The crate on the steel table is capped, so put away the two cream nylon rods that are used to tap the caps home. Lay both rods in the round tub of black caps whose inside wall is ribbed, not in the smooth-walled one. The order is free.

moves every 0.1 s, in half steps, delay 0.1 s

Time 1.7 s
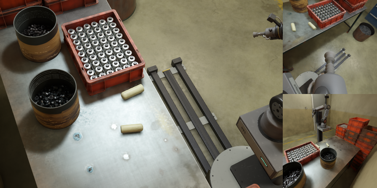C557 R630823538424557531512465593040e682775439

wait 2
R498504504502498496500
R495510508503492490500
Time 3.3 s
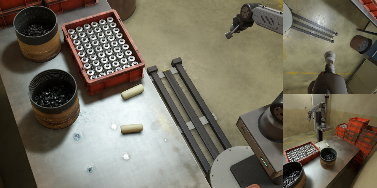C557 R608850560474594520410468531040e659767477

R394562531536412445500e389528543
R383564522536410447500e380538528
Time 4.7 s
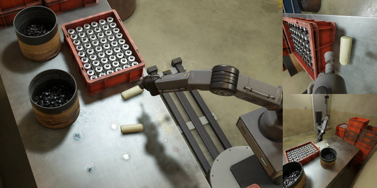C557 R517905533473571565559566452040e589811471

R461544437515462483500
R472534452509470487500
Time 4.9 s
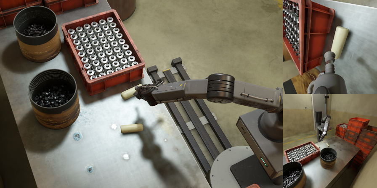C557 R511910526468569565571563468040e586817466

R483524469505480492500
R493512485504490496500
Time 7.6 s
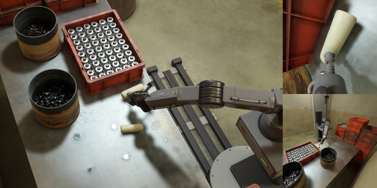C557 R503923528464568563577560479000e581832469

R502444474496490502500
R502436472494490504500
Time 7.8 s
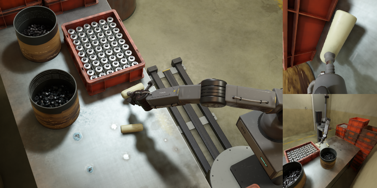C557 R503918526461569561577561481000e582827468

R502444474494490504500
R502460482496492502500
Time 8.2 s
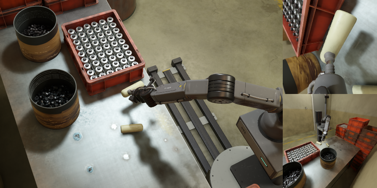C557 R504907520455570555576562484000e587816465

hold
hold
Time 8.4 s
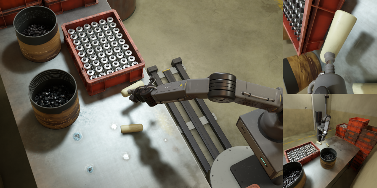C557 R504906520454570555577562484000e587815465

R498492476498496500500
R494484450496492500500
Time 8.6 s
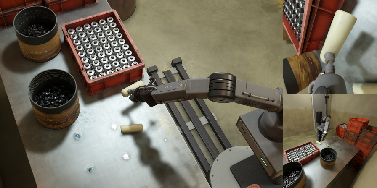C557 R504906519454570555577562484000e587815465

R492476426494488499500
R488470409492486499500
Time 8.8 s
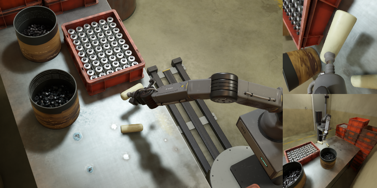C557 R503904513452571552577562486000e588813464

R488468401490484499500
R488468399488482499500
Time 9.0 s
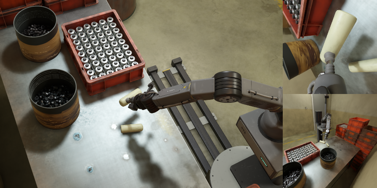C557 R501900502450573546578561488000e590809462

R488466399488484499500
R490466399490484501500
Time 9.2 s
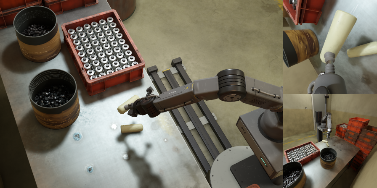C557 R500897491447575539579561491000e593805461

R487468397490482501500
R488468399490482499500
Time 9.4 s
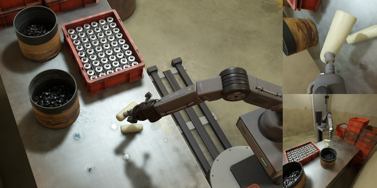C557 R499893479444576533579561493000e595802460

R488468401490484499500
R488468399490484499500
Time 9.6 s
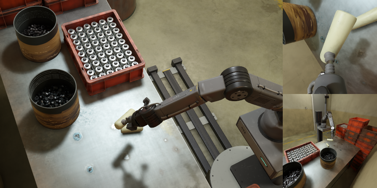C557 R497889468443578526580560496000e596801460

R487466397488484499500
R488466399488484499500
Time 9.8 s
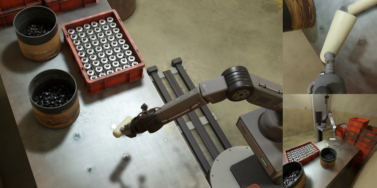C557 R496886456442579520580560499000e597800460

R488468401490482501500
R488468401490482501500
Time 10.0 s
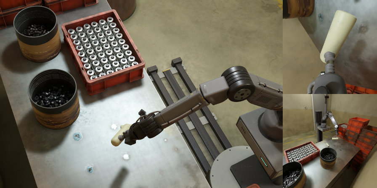C557 R494882445441580512580559501000e597800459

R488468399490484499500
R488466399490484499500
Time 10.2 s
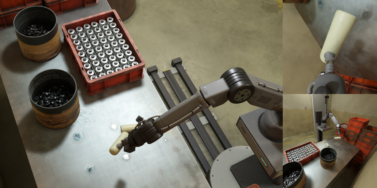C557 R493878434440580506580560504000e597801458

R488468399488484501500
R488466399488484501500
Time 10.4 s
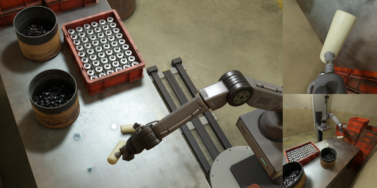C557 R491875422441580499580559507000e595803457

R488468399490482499500
R488468401490482499500
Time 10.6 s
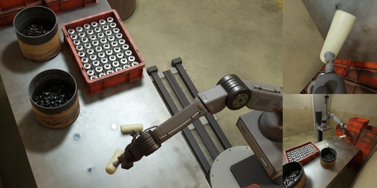C557 R490871411441580491580560509000e594806454

R490468403488484501500
R490470408490486501500
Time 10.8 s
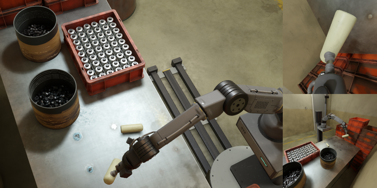C557 R489868400442580484579560512000e592810451

R492476426492488501500
R492484449494492500500
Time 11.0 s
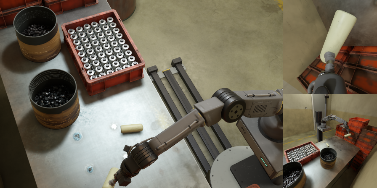C557 R488865390443580478579560514000e590816447

R496492476
R499498492
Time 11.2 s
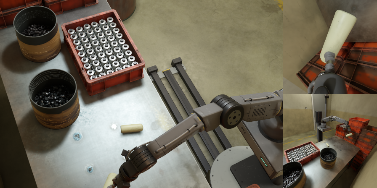C557 R487863385444579476578560515000e589820443

hold
hold
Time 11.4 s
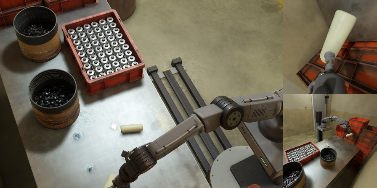C557 R487863385444579475578560515000e589821443

hold
B500496500
B500489500
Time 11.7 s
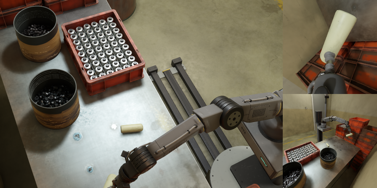C557 R487863385444579475578560515000e589821443

B500481500
B500473500
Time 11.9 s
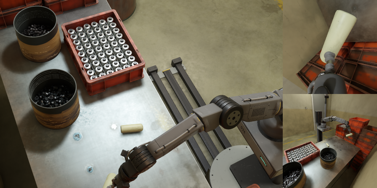C557 R486863387444579476578561515000e588821445

B500466500
B500459500
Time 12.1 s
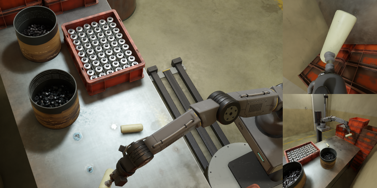C557 R484863392444579476578561515000e586821450

B500453500
B500448500
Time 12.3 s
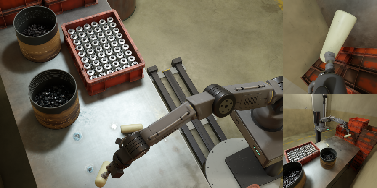C557 R480863400444579476578561515000e582821458

B500443500
B500439500
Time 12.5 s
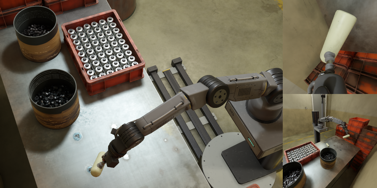C557 R475863411444579476578561515000e578821468

B500436500
B500433500
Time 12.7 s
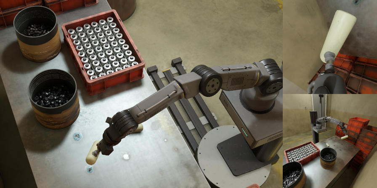C557 R470863423444579476578561515000e572821481

B500431500
B500431500
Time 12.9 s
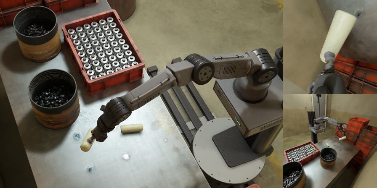C557 R464863437444579476578561515000e566821495

B500431500
B500432500
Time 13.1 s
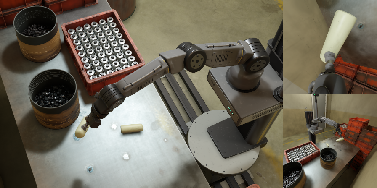C557 R457863451444579475578561515000e560821509

B500434500
B500437500
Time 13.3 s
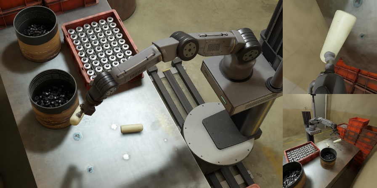C557 R451863465444579475578560515000e554821523

B500441500
B500445500
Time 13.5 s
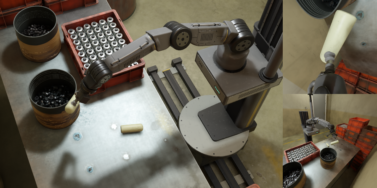C557 R446863478444579475578560515000e548821536

B500450500
B500456500
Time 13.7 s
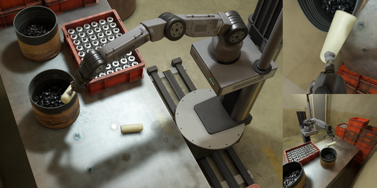C557 R440863490444579475578560515000e543821547

B500462500
B500469500
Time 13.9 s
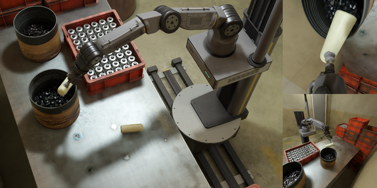C557 R436863499444579475578560515000e539821557

B500476500
B500484500
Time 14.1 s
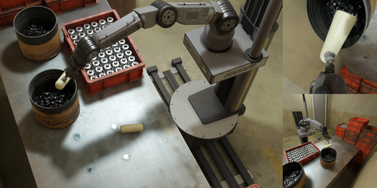C557 R433863506444579475578560515000e536821563

B500492500
hold
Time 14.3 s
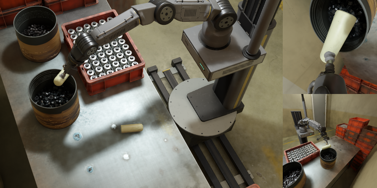C557 R432863509444579475578560515000e534821567

hold
hold
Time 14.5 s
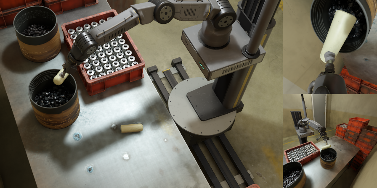C557 R432863510444579475578560515000e534821568

hold
R498518500502498500500
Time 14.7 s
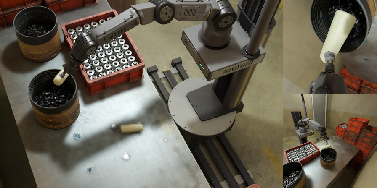C557 R432863510444579476578561515000e534821567

R494540500504494502500
R490562501504492504500
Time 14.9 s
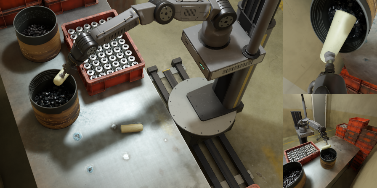C557 R432865510444579476578560516000e534822567

R488576503504492504500
R488580503504492502500
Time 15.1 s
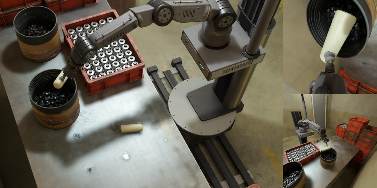C557 R430872510444579475577561519000e533825567

R486576503504494502500
R486568505
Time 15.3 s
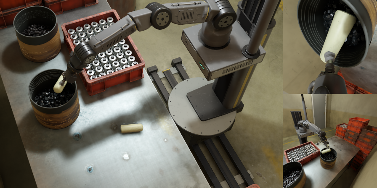C557 R429881510444579475576561523000e531831567

R486562505
R490546505
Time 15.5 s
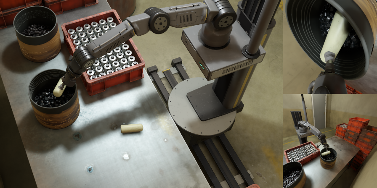C557 R427889511444579475575561524000e530837566

R496530502
R498518500
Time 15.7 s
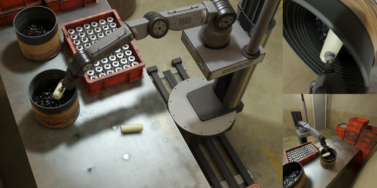C557 R426894511444579475575561524000e530842565

R498514498
hold
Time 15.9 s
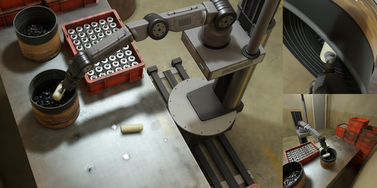C557 R426897511444579475575561524000e530844565

R500500500
hold
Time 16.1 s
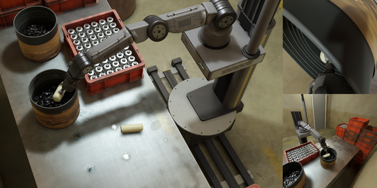C557 R426898511444579475575561524000e530846564

hold
R500500500500500500530
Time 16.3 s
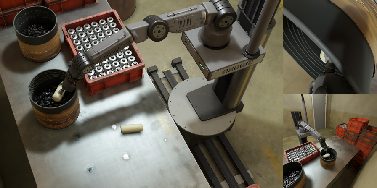C557 R426898511444579475575561524000e530846564

hold
hold
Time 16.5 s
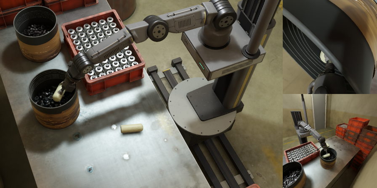C557 R426898511444579475575561524000e530846564

hold
hold
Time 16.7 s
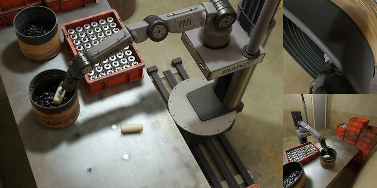C557 R426898511444579475575561524040e530846564

hold
R506490501
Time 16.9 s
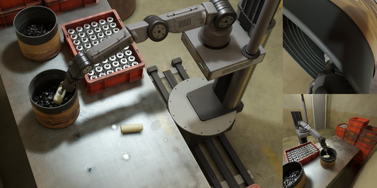C557 R426898511444579475575561524040e530846564

R512474505
R521456512
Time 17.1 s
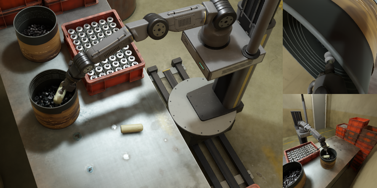C557 R427896511444579475575561524040e530843565

R529438514
R539426515500496500500
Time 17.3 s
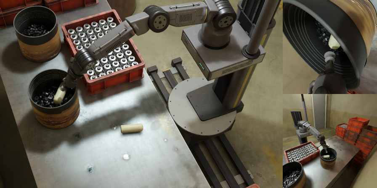C557 R429890513443579475575562524040e530835568

R551424516502492502500
R559446511502484504500
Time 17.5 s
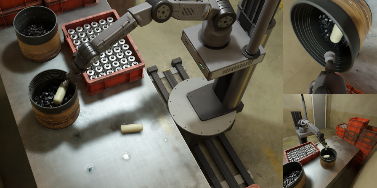C557 R434882514443578474574562525040e532823571

R566480502502474506500
R566504495505466508500
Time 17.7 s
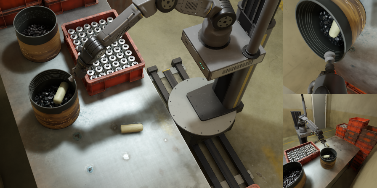C557 R441877515444577470571564531040e536812576

R563514491505464508500
R563520491503464508500
